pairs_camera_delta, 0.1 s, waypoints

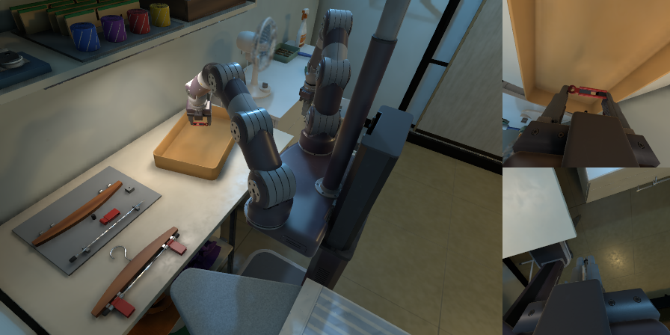R 254 -256 1393, -7 73 68, 59 -51 62, 8. L -217 -198 1281, -9 39 92, -100 -4 -8, 64. Base. Camera 1678, 8 -74 -67

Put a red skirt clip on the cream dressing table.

R: position x=+0 y=+0 z=+0 rotation rx=-0.2 ry=-0.2 rz=+0.2 grip=-8 | L: position x=+31 y=-14 z=+21 rotation rx=+2.2 ry=+2.9 rz=+1.9 grip=-10 | base forward=+0 left=+0 turn_left=+0.0
